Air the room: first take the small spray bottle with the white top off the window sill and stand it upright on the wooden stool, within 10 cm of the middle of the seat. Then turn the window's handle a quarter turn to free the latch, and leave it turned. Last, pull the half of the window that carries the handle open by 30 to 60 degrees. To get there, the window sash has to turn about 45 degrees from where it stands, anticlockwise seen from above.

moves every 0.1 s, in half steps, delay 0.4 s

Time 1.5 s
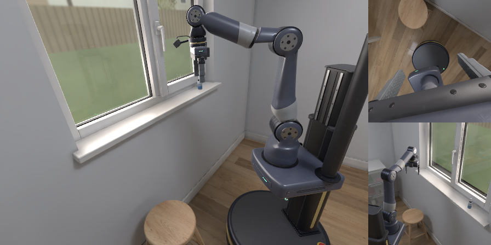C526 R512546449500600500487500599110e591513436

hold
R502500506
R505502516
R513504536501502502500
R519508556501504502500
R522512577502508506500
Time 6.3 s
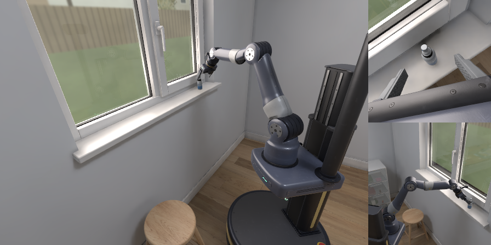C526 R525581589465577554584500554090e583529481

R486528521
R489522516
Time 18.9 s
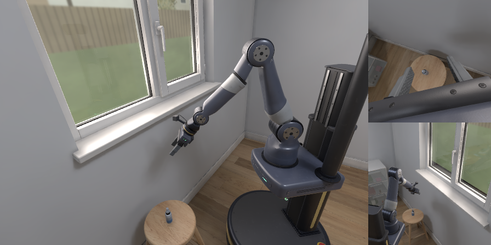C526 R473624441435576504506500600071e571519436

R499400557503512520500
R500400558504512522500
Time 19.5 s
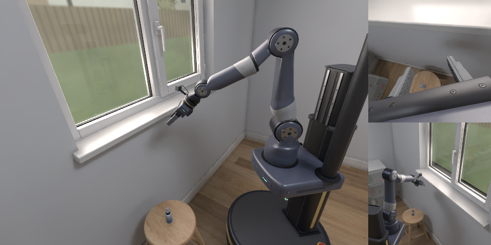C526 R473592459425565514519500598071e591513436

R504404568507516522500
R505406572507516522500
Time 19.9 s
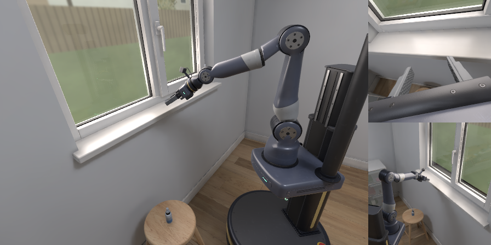C526 R474571472417550524528500596071e599512435

R509410574510516523500
R512412577510516523500
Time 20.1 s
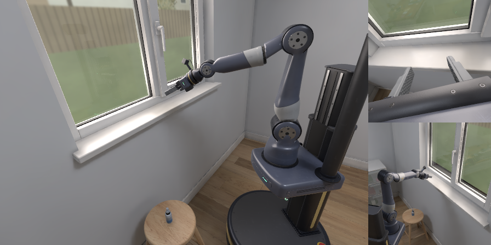C526 R474558482414541532535500594071e601512435

R513414579510516520500
R513416581512516519500
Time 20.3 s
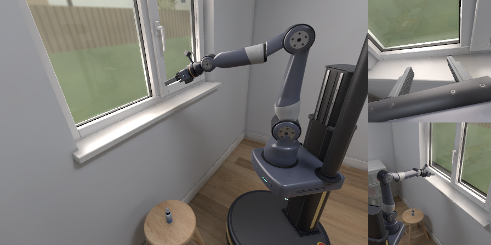C526 R475548490414533538540500591071e603512435

R514418583511518517500
R516428579508516514500
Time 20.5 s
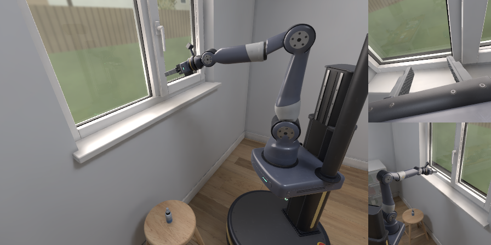C526 R476541496413526543544500590071e603512435

R515436572506514511500
R514450560505512506500
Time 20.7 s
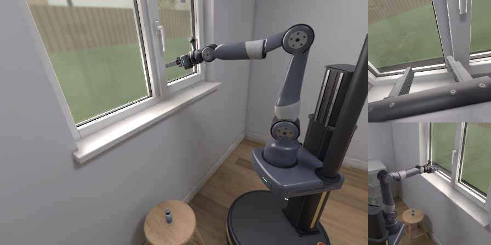C526 R477531505415518549550500587071e602512436

R511462547502510503500
R509474534
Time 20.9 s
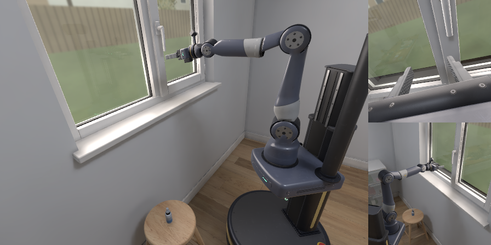C526 R479523513417512554555500584071e600512437

R505484519500504500500
R503494510500502500500
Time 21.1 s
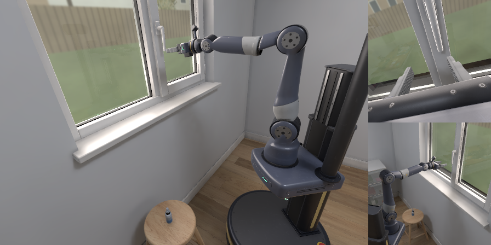C526 R480518520419509558558500581071e598513438

hold
hold
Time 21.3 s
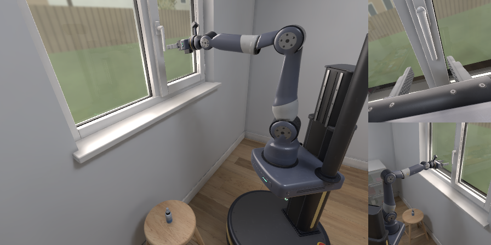C526 R481515524420509560560500580071e597513439

hold
hold
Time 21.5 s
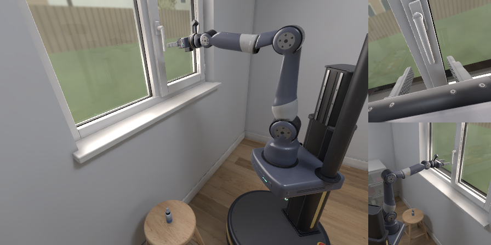C526 R481514525421509561561500579071e597513440

hold
R500500497
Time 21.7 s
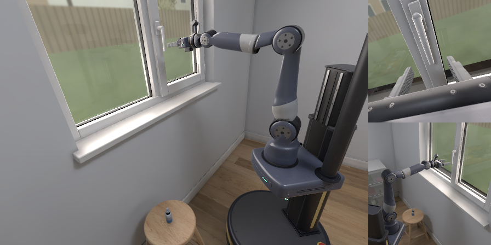C526 R481514525421509561561500579071e597513440

hold
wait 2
R495500504
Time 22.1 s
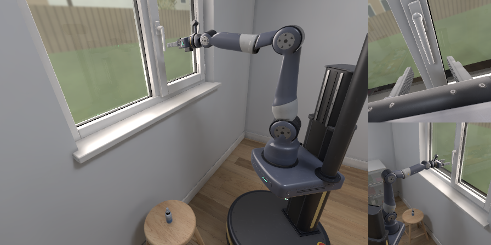C526 R481514525421509561561500579071e597513440

R489502509500500500497
R476502518
R467500526500500500488
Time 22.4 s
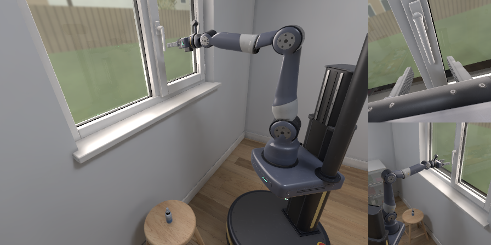C526 R481514525421509561561500579071e597513440

R459504532
R456504534500500500490
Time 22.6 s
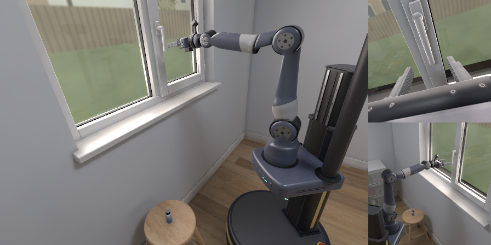C526 R480515526421509561561500579068e596513441

R457504533
R464504528501500502495
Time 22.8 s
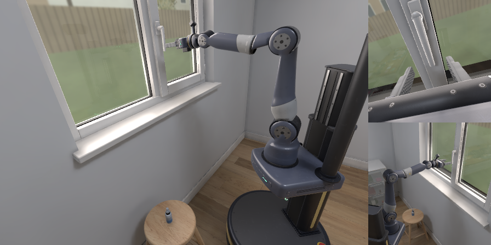C526 R476515528421509561561500579059e592514443

R473502521
R479500516
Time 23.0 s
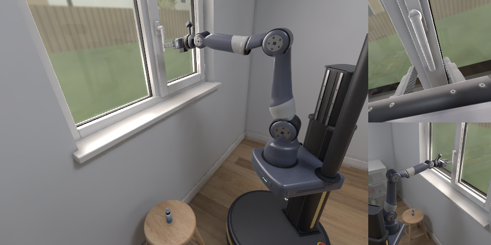C526 R471515532421509561561500579049e587515447

R486500511
R492500506
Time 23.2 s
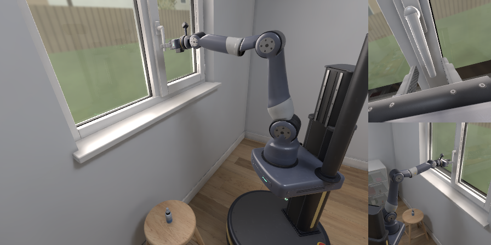C526 R466516536421509561561500579044e583517450

R497498502
hold
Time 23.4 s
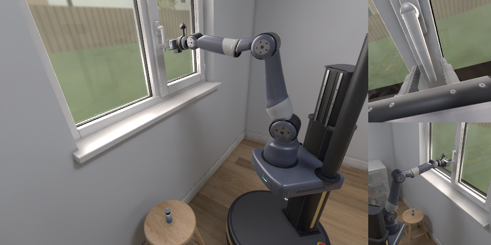C526 R465516537421509561561500579044e580518452

hold
R502500499500500500460
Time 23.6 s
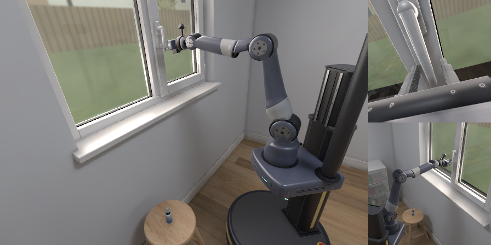C526 R463516538421508561561500579044e579519453

R502498499500500500460
R502498499500500500460
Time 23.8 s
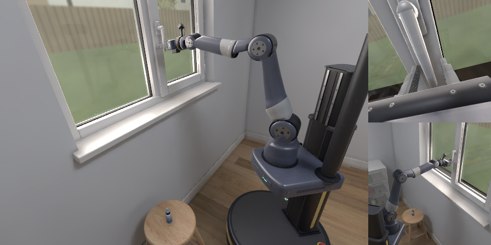C526 R463516539421508561561500579044e579519453

hold
hold
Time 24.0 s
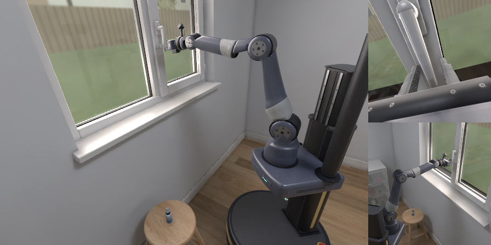C526 R463516539421508561561500579040e579519453

hold
hold
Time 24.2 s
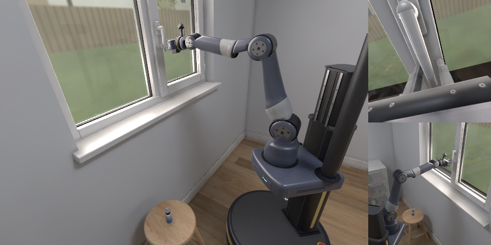C526 R463516538421508561561500579022e579519453

hold
hold
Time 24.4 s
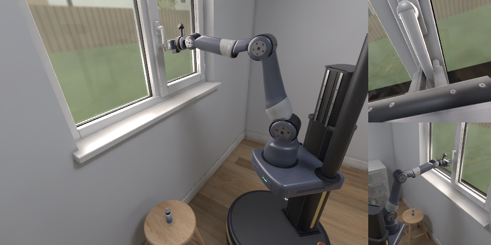C526 R463516538421508561561500579017e579519453

hold
R503498500
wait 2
R506498505503500498500
R511498511508500494500
R520496522516500488500
R529492533524502482500
R538488546528504478500
